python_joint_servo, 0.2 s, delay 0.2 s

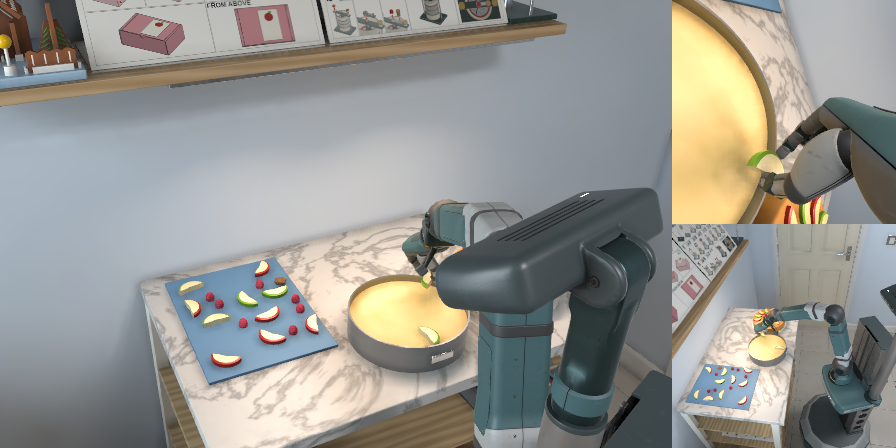R joints 41 9 107 24 -40, 468 -368 97, -13 -40 -91, 98 -18 -7, 12, tips 17 28 124, 15 66 126, 7 44 68. Torso joints 470. Base. Camera -200 635 894, 59 -63 -50, -72 -69 1
arm.servo_j([0.716, 0.161, 1.866, 0.417, -0.695])
arm.gripper.move(0.012)
arm.move_thumb(0.017, 0.028, 0.124)
arm.move_index(0.015, 0.066, 0.126)
arm.move_middle(0.007, 0.044, 0.068)
torso.move(0.470)
base.move(0.000, 0.000, 0.000)

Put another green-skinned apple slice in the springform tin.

arm.servo_j([0.718, 0.196, 1.909, 0.342, -0.685])
arm.gripper.move(0.000)
arm.move_thumb(0.017, 0.032, 0.123)
arm.move_index(0.016, 0.062, 0.124)
